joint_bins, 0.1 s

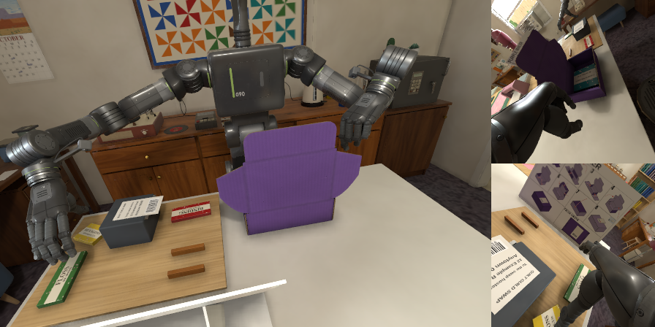R joints 48 65 -35 68 90 -63 -22, 528 -506 92, 0 14 -99, 97 24 3, 96, tips 15 -35 107, 21 128 108, 4 129 110, -13 129 106, -30 123 86. L joints 47 39 -20 103 80 -99 -29, 451 209 166, 1 0 -100, -34 94 0, 14, tips 15 -27 125, 15 -67 125, 6 -43 74, -10 -40 66, -21 -39 60. Torso joints 339. Base. Camera 976 -146 458, -87 9 -49, 16 98 -10

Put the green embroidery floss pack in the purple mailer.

139 118 126 105 121 128 124 255 128 128 128 128 128 128 128 128 128 128 128 128 128 128 128 128 128 128 128 128 128 128 35 128 128 128 128 128 128 128 128 128 128 128 128 128 128 128 128 128 128 128
